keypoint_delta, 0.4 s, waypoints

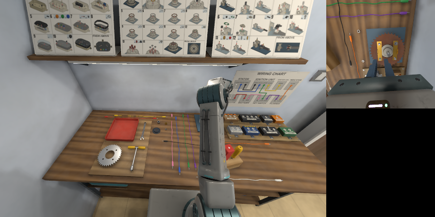R 383 592 641, 0 100 -1, 0 1 100, 20. Base. Head 2 41. Camera 761, 0 66 75, 100 0 0

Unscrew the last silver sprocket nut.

R466528556482500505519500496 B500500500
